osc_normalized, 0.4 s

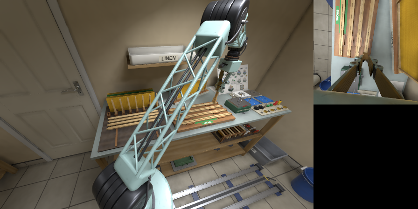R -783 -503 192, 0 0 -100, -2 -100 0, 21. Base. Head -106 37. Camera -44 126 629, -22 -77 -60, -96 27 0

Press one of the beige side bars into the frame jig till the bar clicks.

[0.001, 0.001, -0.085, 0.000, 0.000, 0.000, 0.88, 0.000, 0.000, 0.000, 0.000, 0.000]
